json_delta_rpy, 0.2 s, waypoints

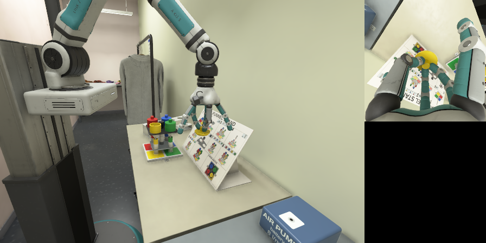R 563 -103 254, 0 0 -100, -17 99 0, 14, tips 0 -14 146, 93 -30 143, 10 13 147, -9 12 147, -93 -31 143. Base. Camera 442 -684 473, 7 94 -32, 100 -7 2

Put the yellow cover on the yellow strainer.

{"arm": {"position": {"x": -38.9, "y": 35.2, "z": 0.2}, "rotation": {"roll": 0.2, "pitch": 0.3, "yaw": 0.0}, "grip": 0.00, "thumb": {"thumb_x": 0.0, "thumb_y": 5.6, "thumb_z": -2.3}, "index": {"index_x": 0.1, "index_y": 0.0, "index_z": -0.1}, "middle": {"middle_x": -3.8, "middle_y": -4.7, "middle_z": -2.6}, "ring": {"ring_x": 2.8, "ring_y": -3.5, "ring_z": -2.2}, "little": {"little_x": 0.1, "little_y": -0.1, "little_z": 0.1}}, "base": {"forward": 0.0, "left": -0.1, "turn_left": 0.0}}
